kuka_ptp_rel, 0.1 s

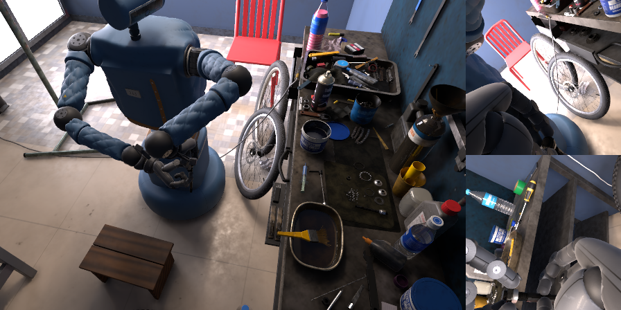R joints 84 -5 -92 71 -84 8 -92, 504 310 85, -42 90 4, 81 40 -44, 0, tips 17 36 108, 24 52 109, 6 45 63, -14 43 56. L joints 130 38 -121 81 132 -113 -148, 506 306 136, 0 0 -100, 99 -11 0, 11, tips 17 -34 123, 25 -63 125, 6 -60 124, -13 -40 65. Torso joints 213. Camera 1057 563 876, -63 -13 -76, -20 98 0

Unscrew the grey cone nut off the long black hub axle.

R: PTP_REL {A1 -0.26, A2 0.02, A3 0.17, A4 -0.06, A5 0.14, A6 0.10, A7 -0.41}
L: PTP_REL {A1 1.10, A2 2.00, A3 -1.85, A4 -0.10, A5 4.12, A6 4.22, A7 8.56}
L: GRIP(0.0)
L: SET_ring({ring_x 0.0, ring_y -0.1, ring_z -1.5})
SET_torso({t1 0.8})
